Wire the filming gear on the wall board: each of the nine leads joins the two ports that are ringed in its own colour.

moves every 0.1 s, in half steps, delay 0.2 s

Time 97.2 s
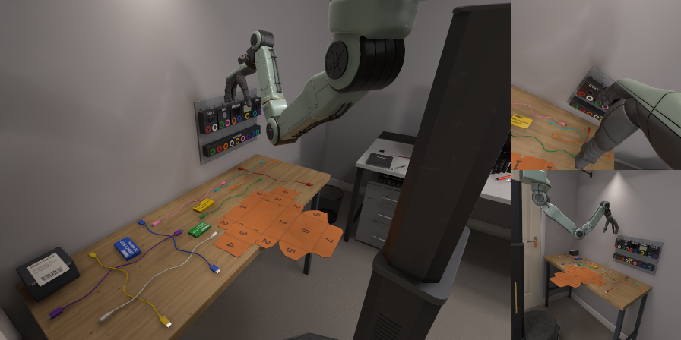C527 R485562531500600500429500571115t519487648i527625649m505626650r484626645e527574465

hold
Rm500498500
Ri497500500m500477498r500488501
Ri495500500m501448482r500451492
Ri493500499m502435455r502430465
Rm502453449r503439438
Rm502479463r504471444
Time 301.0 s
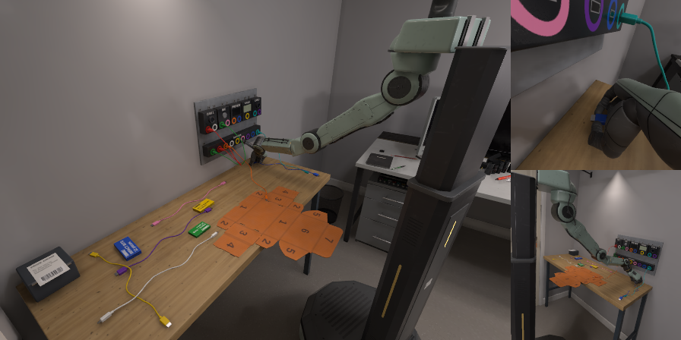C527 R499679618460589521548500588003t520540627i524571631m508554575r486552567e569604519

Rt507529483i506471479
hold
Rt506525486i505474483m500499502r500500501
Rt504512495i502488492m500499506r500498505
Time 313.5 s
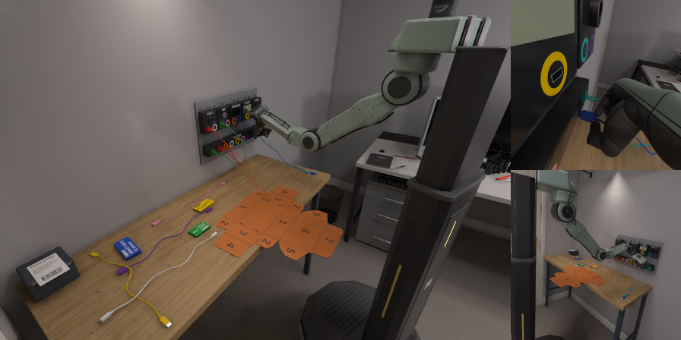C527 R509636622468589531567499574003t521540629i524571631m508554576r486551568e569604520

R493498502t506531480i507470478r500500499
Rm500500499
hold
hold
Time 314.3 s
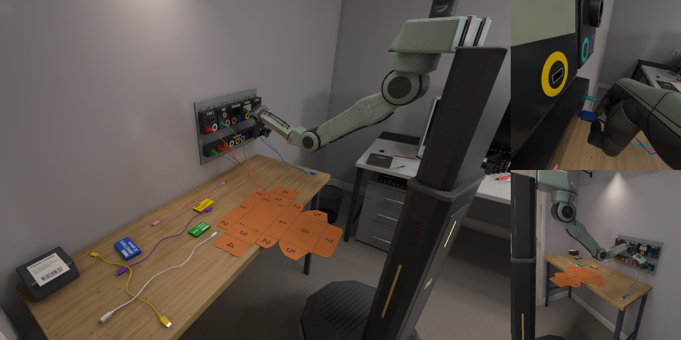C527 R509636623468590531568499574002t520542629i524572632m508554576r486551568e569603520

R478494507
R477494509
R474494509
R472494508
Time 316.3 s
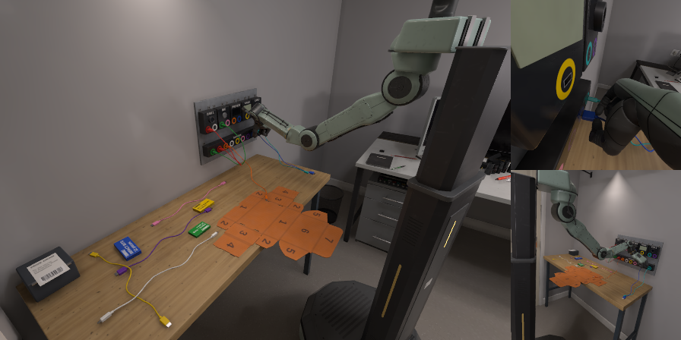C527 R507634623469590532568498573001t520545628i523575633m508554576r486551567e567601521

R469498508
R469496508
hold
hold
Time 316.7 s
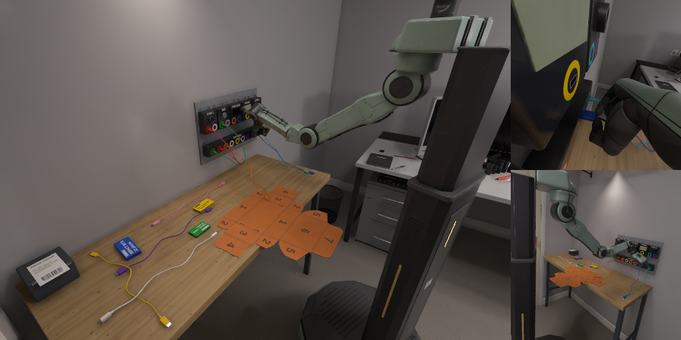C527 R506634623469590532569498573001t519545628i523576633m508554576r486551567e566599521

hold
R486500504500498500500t504514492i504480490
R497500500501500498500t500499500i500499500
Ri500501500
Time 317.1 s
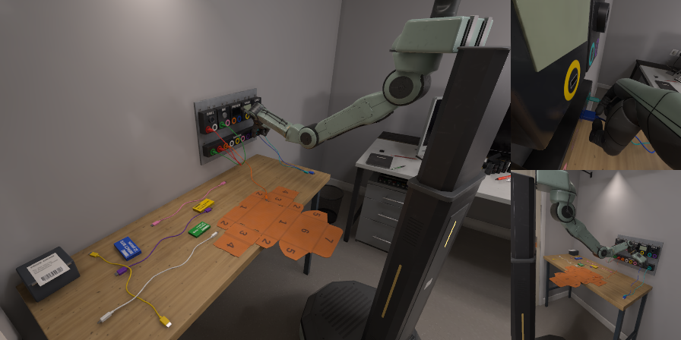C527 R506634623469590532569498572001t520545628i523575634m508554576r486551567e566600521

R496502499t500499500
Rt500498500i500501500
R501498498i500501500
R511484494t500496500i500504499
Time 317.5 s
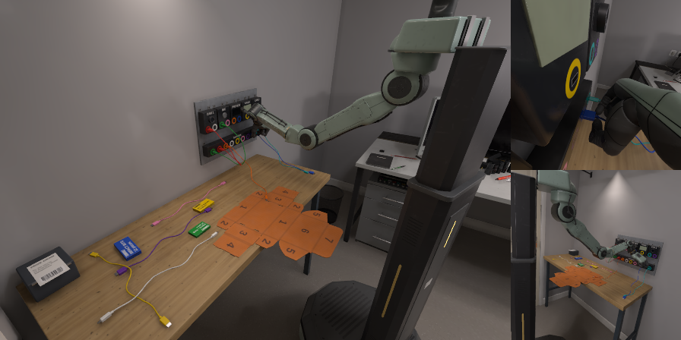C527 R506634623469590532569498572003t520544628i523577634m508554576r486551567e566600521

R524472484500498500500
R542472470499496502500t501496501i500500499m500499504r500499504
R554480459499494502500i500496499m500498508r500499506
R559484453500494500500t502498501i501495499m500498509r500499506
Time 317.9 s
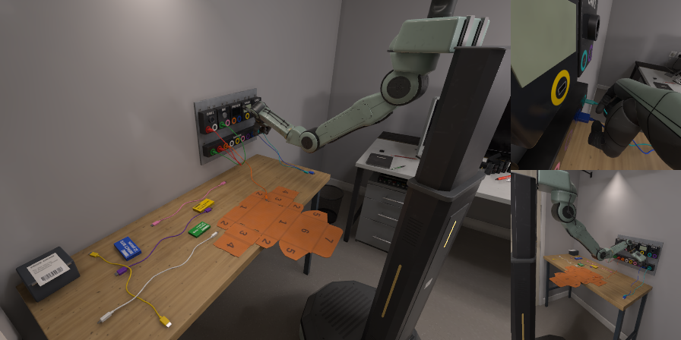C527 R511630619468589532568498573008t520540628i523581633m508554577r486551568e570606518

R565484450500492500500i501496498m500500508r500499506
R569482448499492502500m500501506r500499506
R576482446499492502500r500498505
R576482446499492502500r500499503
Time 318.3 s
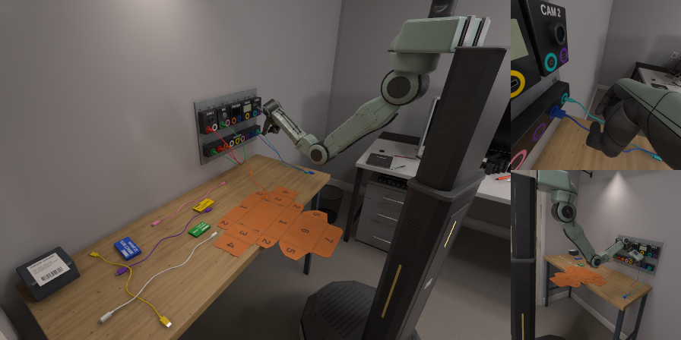C527 R525626608466589530564499577007t522538629i524575631m508552587r486549577e581618510

R561486455497494500500
R542490467498496499500m500500501
R520496483
R505500497
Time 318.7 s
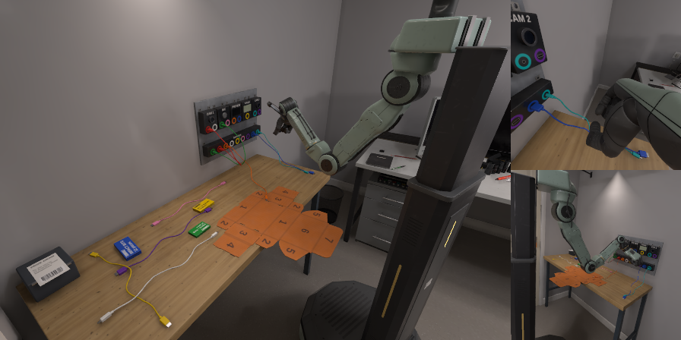C527 R539622598463589528560499580007t522538629i524575631m508553589r486548579e590625504

hold
hold
R500498500
R500490500e500490500
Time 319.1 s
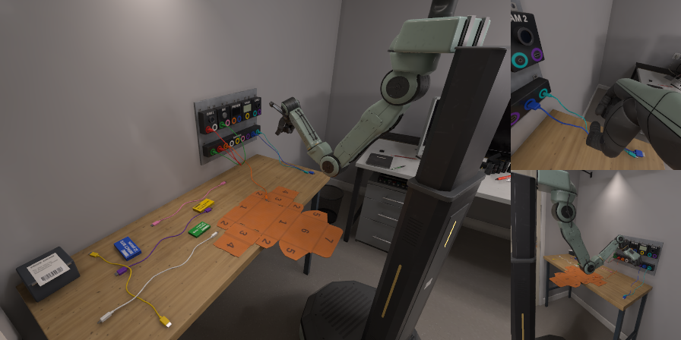C527 R540622598464589528560499580007t522538629i524575631m508553590r486548579e590625504

R500474500e500474500
R500464500e500464500
R501468498e501466498
R501482498e501480498
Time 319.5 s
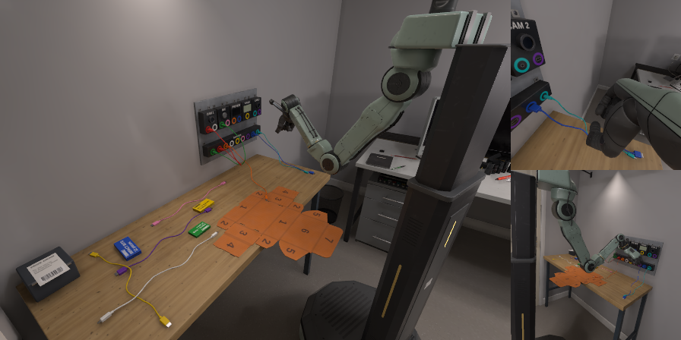C527 R539617598464589528560499580007t522538629i524575631m508553590r486548579e590621504

R500494500
hold
hold
hold
